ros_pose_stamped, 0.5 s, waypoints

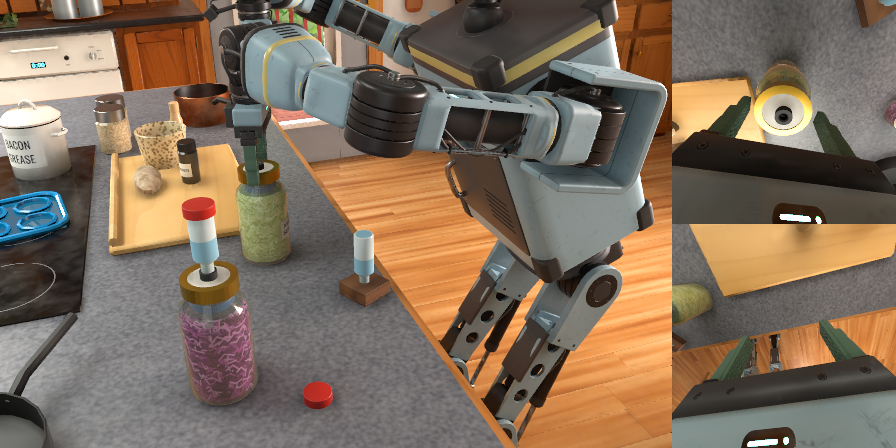R 448 -277 263, 0 -1 -100, 1 -100 1, 94. L 511 -7 176, 1 0 -100, 32 95 0, 88. Base. Camera 668 1029 592, -24 -86 -46, -96 29 -3
right_pose: {position: {x: 0.4479, y: -0.2773, z: 0.2631}, orientation: {x: 1.000, y: 0.003, z: 0.002, w: 0.003}}
right_gripper: {position: 0.0938}
left_pose: {position: {x: 0.5112, y: -0.0066, z: 0.1755}, orientation: {x: 0.164, y: 0.986, z: -0.001, w: 0.005}}
left_gripper: {position: 0.0884}
base: {forward: 0.0000, left: 0.0000, turn_left: 0.000}

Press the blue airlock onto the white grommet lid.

right_pose: {position: {x: 0.4478, y: -0.2772, z: 0.2625}, orientation: {x: 1.000, y: 0.004, z: 0.001, w: 0.006}}
left_pose: {position: {x: 0.4963, y: 0.0152, z: 0.2160}, orientation: {x: 0.069, y: 0.996, z: -0.044, w: -0.030}}
base: {forward: -0.0002, left: 0.0001, turn_left: 0.000}
